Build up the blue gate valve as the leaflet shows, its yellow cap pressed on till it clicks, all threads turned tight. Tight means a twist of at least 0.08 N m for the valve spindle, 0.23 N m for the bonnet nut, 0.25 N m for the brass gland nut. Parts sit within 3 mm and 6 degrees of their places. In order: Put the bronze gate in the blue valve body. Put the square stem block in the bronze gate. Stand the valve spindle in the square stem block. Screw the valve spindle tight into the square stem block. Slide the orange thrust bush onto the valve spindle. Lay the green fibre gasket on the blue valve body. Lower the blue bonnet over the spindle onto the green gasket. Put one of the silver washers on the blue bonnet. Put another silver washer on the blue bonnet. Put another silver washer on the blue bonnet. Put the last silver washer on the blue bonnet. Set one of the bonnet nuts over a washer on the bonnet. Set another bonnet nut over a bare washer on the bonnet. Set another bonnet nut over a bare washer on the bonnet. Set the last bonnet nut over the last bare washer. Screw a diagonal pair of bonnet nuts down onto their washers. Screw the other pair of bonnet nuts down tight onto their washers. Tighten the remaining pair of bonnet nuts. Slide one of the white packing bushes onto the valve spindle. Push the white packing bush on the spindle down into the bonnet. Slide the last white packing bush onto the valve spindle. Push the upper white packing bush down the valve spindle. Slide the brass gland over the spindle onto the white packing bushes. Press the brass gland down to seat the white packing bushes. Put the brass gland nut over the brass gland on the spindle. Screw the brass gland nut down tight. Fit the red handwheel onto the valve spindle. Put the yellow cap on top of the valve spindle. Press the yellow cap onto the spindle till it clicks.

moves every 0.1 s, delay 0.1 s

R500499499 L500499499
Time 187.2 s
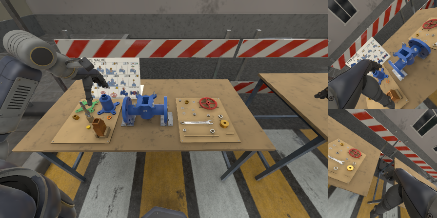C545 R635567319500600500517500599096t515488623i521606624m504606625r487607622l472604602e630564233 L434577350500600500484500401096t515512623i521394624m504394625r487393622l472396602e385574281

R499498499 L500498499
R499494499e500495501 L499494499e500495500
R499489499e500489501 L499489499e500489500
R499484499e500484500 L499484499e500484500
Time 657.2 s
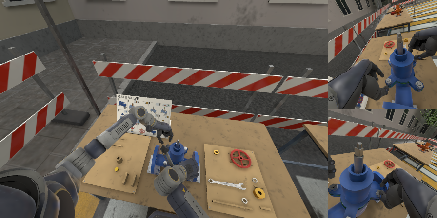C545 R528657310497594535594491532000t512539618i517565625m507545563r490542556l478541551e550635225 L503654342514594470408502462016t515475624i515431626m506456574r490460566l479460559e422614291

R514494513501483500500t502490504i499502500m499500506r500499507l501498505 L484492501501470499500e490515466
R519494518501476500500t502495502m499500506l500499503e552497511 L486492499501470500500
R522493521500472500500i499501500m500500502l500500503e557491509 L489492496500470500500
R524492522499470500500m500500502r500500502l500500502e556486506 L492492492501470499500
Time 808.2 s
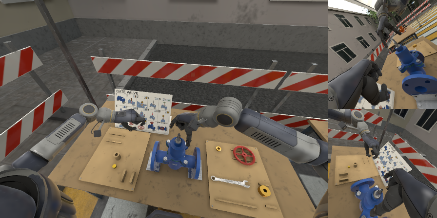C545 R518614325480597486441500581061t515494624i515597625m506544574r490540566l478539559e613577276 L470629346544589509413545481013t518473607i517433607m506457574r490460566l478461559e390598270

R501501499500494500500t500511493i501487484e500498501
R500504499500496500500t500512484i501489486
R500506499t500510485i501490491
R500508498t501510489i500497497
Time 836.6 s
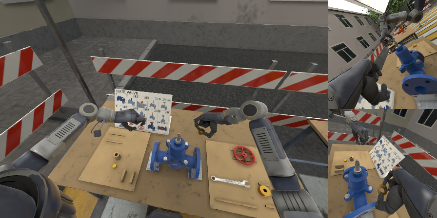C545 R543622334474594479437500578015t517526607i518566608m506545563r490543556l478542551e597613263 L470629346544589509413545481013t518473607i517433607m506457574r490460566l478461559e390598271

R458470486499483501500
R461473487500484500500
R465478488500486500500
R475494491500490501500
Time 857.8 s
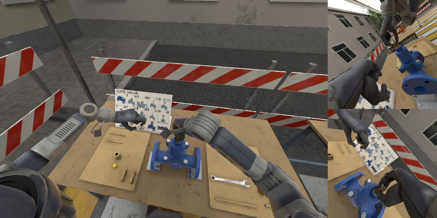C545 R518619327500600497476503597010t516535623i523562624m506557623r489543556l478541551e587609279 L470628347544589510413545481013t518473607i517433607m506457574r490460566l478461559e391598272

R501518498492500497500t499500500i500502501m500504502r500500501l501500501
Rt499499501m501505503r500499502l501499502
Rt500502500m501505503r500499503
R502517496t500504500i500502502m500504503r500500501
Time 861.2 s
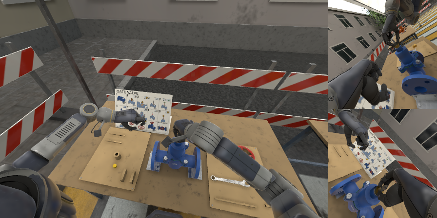C545 R518620326498600507476493597011t515536622i523562625m506560623r490542557l479540553e589613274 L470628347544589510413545481013t518473607i517433607m506457574r490460566l478461559e391598272

R500519503488500496500t500494502i500503501m501504502r500501500l500501500
R500519502488500496500r500500503l500499503
R500518502488500497500r500499505l501499504
Rt500499500r500499505l501499504
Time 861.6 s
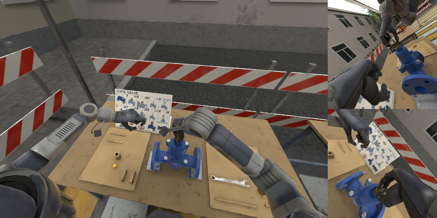C545 R517620327501600493476508597013t515530624i523560623m506557622r490542558l478540553e586609280 L470628347544589510413545481013t518473607i517433607m506457574r490460566l478461559e391598272

R502516497495500498500
Rr500499503l500499502
hold
hold
R503517495501500500500e506508489
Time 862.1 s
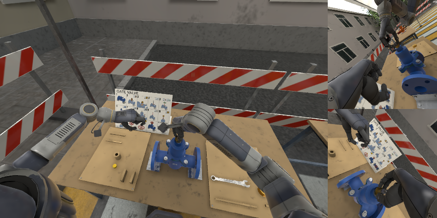C545 R517621327502599489476511596014t515529624i523559623m506556621r490540564l479539557e585607282 L470629347544589509413545481013t518473607i517433607m506457574r490460566l478461559e391598272

R504517493505500500500
R504518492506500500500
R504518493506500501500t500501500m500505503l500500501
R504519494506500501500t501503500i500502501m500503503r499501499l500501499
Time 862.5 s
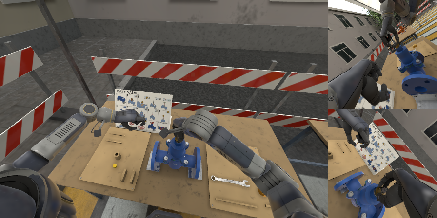C545 R518621327501600498476502597014t515531623i523561624m506559622r490540564l479539557e587609279 L470628347545589510413546481013t518473607i517433607m506457574r490460566l478461559e391598272

R503519494506500501500t501505499i500499500m500500501r500500497l501501498
R503519495506500501500t501508499i500497500m500497501r500500497
R503519496505500502500t501508499i500496499m500496500r500500497l501501498
R502518497502500501500t501510498i499493498m500494499r500500497l500500498
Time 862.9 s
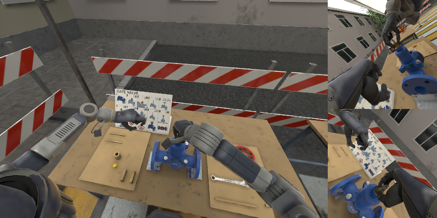C545 R518621325498599512476488596012t515536622i523564625m506562623r490540562l479540556e589614272 L470628347544589510413545481013t518473607i517433607m506457574r490460566l478461559e391598272

Rt501502500i499496499m500497500l500500498
Rt500493502i500499500m500500501r500501497l500500498
Rt500495502m500499501r499501499
Ri500498500r499501501l500500501
Rt500500501i500496499m500497500l500500501
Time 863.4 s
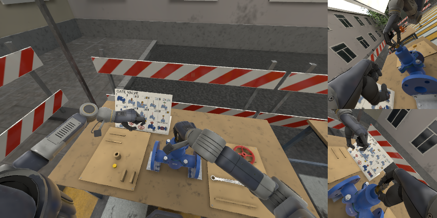C545 R518621325496599516476484596012t515537622i524565625m506563624r490541559l478540553e590616269 L470628347544589510413545481013t518473607i517433607m506457574r490460566l478461559e391598272

Rt501501500m500496500r500501499l500501499
Ri499496499
Rr500501498l500501498
R500518501494500498500t501503500i499495499m499496500r500501498
R500518503490500497500t501505499i499494498m499495499
R500518504488500497500t501506499m500495500
R500518503488500497500t501506499
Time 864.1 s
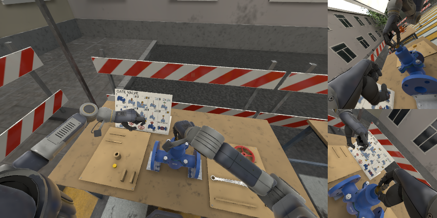C545 R518621325498599511476489596012t515536622i523564625m506562623r490543556l478542552e589614272 L470628347544589510413545481013t518473607i517433607m506457574r490460566l478461559e391598272

R501519503488500497500t501508498
R501519502488500497500t501508498i500497500
R501519502488500496500t501507499i500499501m500501502
R501518501489500496500t501506499i500500501m500503502
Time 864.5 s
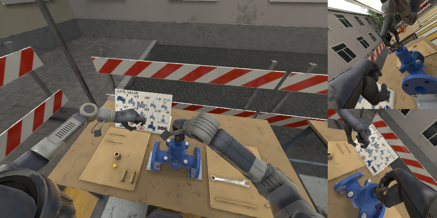C545 R518621327500600497476503597012t515532623i523561623m506557622r490543556l478542551e587610279 L470628347544589510413545481013t518473607i517433607m506457574r490460566l478461559e391598272

R501518499492500497500t501505499i500502502m500505503
R502518498t501504499i500504502r500500501
Rt501503500m500507504r500499502l501499501
Rt501503500i501506503r500499503l501499502
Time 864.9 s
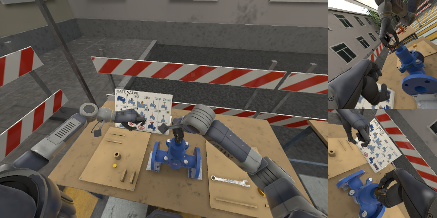C545 R517621327503599490476511596012t514530624i523558622m506555621r490543556l478542551e585608282 L470628347544589510413545481013t518473607i517433607m506457574r490460566l478461559e391598272

Rt501502500r500499503l501499503
Rm501508504r500499503l501499503
Rt501501500r500499503
R503517497497500499500l500499502
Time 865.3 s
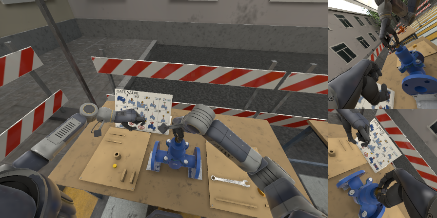C545 R517621327503599490476511596012t514529624i523559622m506555621r490541560l479540554e585607282 L470628347544589510413546481013t518473607i517433607m506457574r490460566l478461559e391598272

Rr500500502l500500502
R503518495501500500500i501507503
R503518493504500500500
R504518493505500501500r500500501
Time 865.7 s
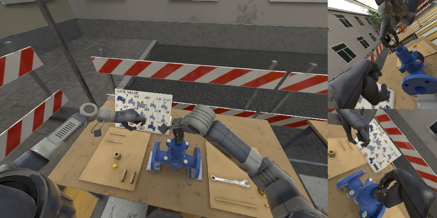C545 R518621327502600492476508597012t514529624i523559622m506555621r490541563l479540557e586608281 L470628347545589510413546481013t518473607i517433607m506457574r490460566l478461559e391598272

R503518493506500501500e508515478
R503519494507500501500t501499501i500504502e508515477
R503519494506499501500t501500501i500502501m500503503r500500499
R503519495506500501500t501501500i500500501m500502502r500500498l500500498
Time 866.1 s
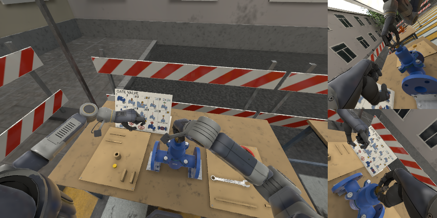C545 R518621326499600505476495597012t515534623i524563624m506560622r490541564l479540557e588612275 L470628347544589510413546481013t518473607i517433607m506457574r490460566l478461559e391598272

R502519496506500501500i500499500r500500497
R502519497502500501500r500500497l500501498
R501518499499500500500t501500501i500497499m500498501l501501498
Rt501503500i499495499m500495500r500501498l501501498
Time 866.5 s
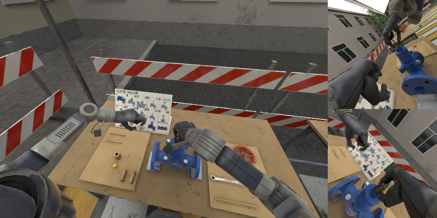C545 R518621325496599516476484596012t515537621i524565625m506563623r490541561l478540555e590616269 L470628347544589510413545481013t518473607i517433607m506457574r490460566l478461559e391598272

Rt501509498i499492498m500493499r500501498l500501498
Rr500501498l500500498
Rr500501498l500500498
Rt501507499i499493498r499501498
Rt501505499i499494498m500494499l500501499
R500518500496500499500t501503500i499495499m500495500
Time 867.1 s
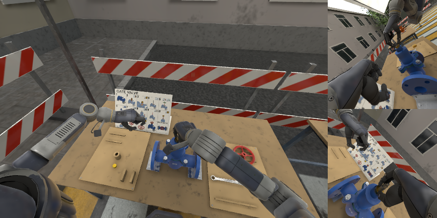C545 R518621325496599516476483596012t515537622i524565625m506563623r490543557l478541551e590616269 L470628347544589510413545481013t518473607i517433607m506457574r490460566l478461559e390598272

R500518502492500498500t501502500m500496500
R500518504488500497500
R499519505486500496500i499496499
R500519504485500496500t500500501i500499500m500500501
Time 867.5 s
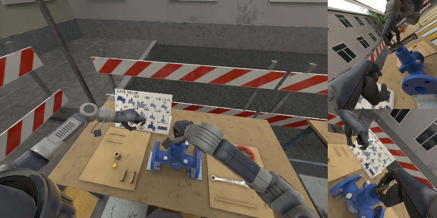C545 R518621326498600507476493597012t515534622i524563624m506560623r489543556l478542551e589614273 L470628347544589510413545481013t518473607i517433607m506457574r490460566l478461559e391598272

R500519504485500496500l501499501
R500519503486500496500i500502501r500500501
R501518500490500497500t501502500m500505503r500499502l501499502
R502518498t501502500r500499503
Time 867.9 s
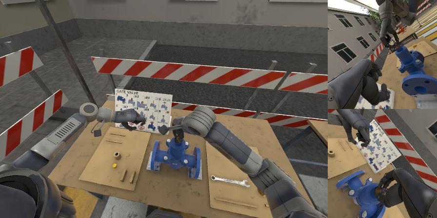C545 R517621327502599490476510596012t514530624i523559622m506556621r490543557l478541552e585608281 L470628347544589510413545481013t518473607i517433607m506457574r490460566l478461559e391598272

R503518495502500500500t501502500i500506503l500499502
R504518493507500501500t501501500r500499503l500499502
R504519492509500502500m501507504l500499503
R504519493509500502500r500499502e509518471
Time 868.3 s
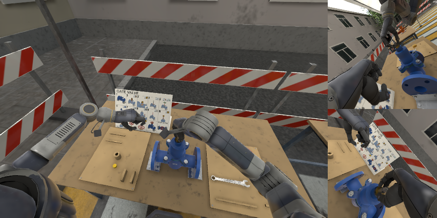C545 R518621327500600499476501597012t514532623i523561623m506558622r490541561l478540555e587610279 L470628347545589510413546481013t518473607i517433607m506457574r490460566l478461559e391598272

R504520493509500502500r500500502l501500502e509517470
R503520494508500502500t501499501i500501501m500502503r500500501e506518468
R502519496504500501500t501499501i500499500m500500502r500500499l501500499
R501519499499500499500t501500501m500498501r500500497l500501498
